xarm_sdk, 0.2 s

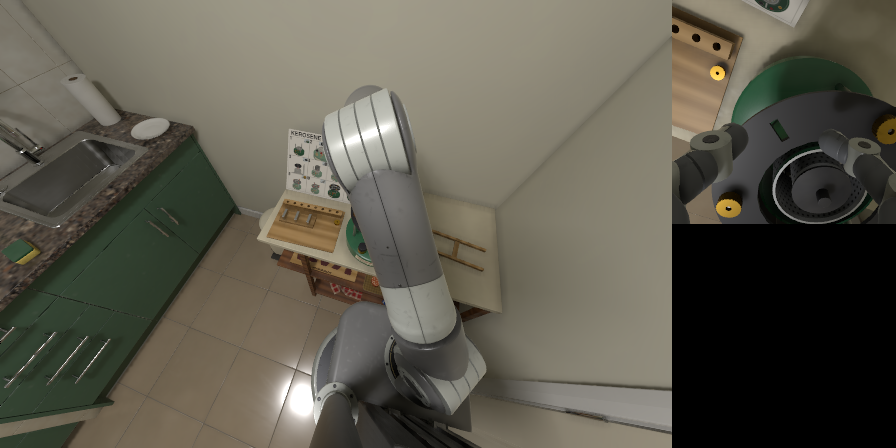R 607 189 1070, 2 -3 -100, 32 -95 4, 56, tips 0 -41 176, 30 125 157, 0 39 178, -30 124 157. Base. Camera 8 173 1708, 53 12 -84, 23 -97 0
arm.set_servo_cartesian([607.4, 188.7, 1070.0, 177.9, -0.5, 19.0])
arm.set_gripper_position(314)
arm.move_thumb(0.0, -40.9, 175.9)
arm.move_index(30.3, 124.7, 157.0)
arm.move_middle(0.0, 38.7, 178.1)
arm.move_ring(-30.3, 124.4, 156.7)
base.move(0.0, 0.0, 0.0)

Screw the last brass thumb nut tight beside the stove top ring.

arm.set_servo_cartesian([588.7, 247.3, 1068.3, 177.4, -0.3, 37.2])
arm.move_thumb(0.0, -41.2, 175.8)
arm.move_index(30.3, 124.9, 157.3)
arm.move_middle(0.0, 39.4, 178.2)
arm.move_ring(-30.3, 124.8, 156.5)
